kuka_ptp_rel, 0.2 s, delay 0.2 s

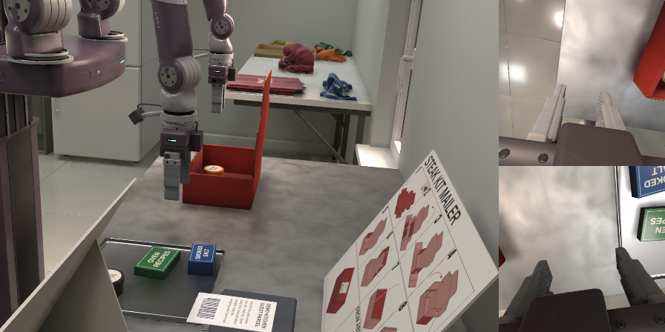R joints 19 33 35 101 4 12 -22, 380 -294 109, 0 1 -100, -1 -100 -1, 80. L joints 8 16 48 98 -1 18 -8, 376 237 151, 0 1 -100, 0 -100 -1, 40. Torso joints 806. Base. Camera 611 -1359 526, -8 94 -32, 99 11 6

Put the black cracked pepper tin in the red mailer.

R: PTP_REL {A1 8.58, A2 3.52, A3 -1.41, A4 -4.53, A5 0.03, A6 2.44, A7 -8.61}
